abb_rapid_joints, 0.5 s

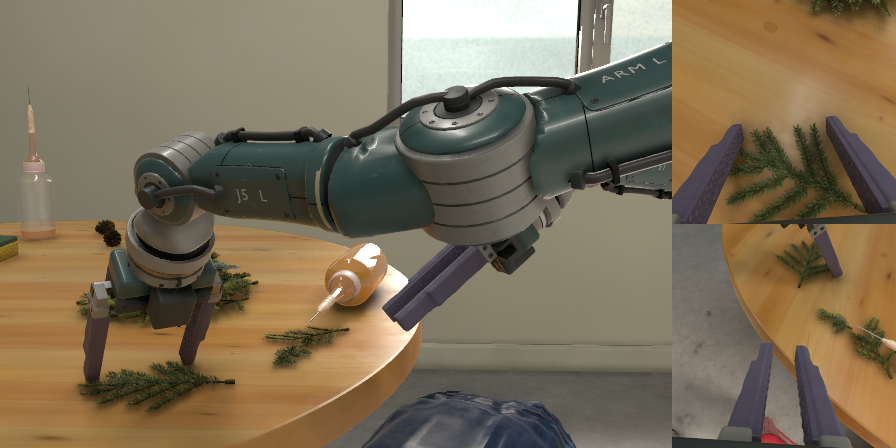R joints 60 -17 -77 67 -132 46 10, 338 275 62, 25 74 -63, 95 -32 0, 21. L joints 50 54 -34 44 77 -56 149, 482 475 15, 59 -4 -81, -7 -100 0, 80. Torso joints 428. Camera -167 714 259, 80 -57 -17, -58 -81 0
T_ROB_R: MoveAbsJ [60.2,-17.0,-77.0,66.7,-132.4,46.4,9.8], vmax, fine, tool0;
T_ROB_R: g_MoveTo 20.9;
T_ROB_L: MoveAbsJ [50.3,54.3,-34.1,44.0,76.9,-56.3,149.4], vmax, fine, tool0;
T_ROB_L: g_MoveTo 79.6;
Set_torso [428.5];

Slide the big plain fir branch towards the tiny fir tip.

T_ROB_R: MoveAbsJ [60.2,-16.9,-77.0,66.9,-132.5,46.5,9.9], vmax, fine, tool0;
T_ROB_L: MoveAbsJ [49.9,54.4,-34.1,44.6,76.9,-56.2,149.8], vmax, fine, tool0;
T_ROB_L: g_MoveTo 73.7;
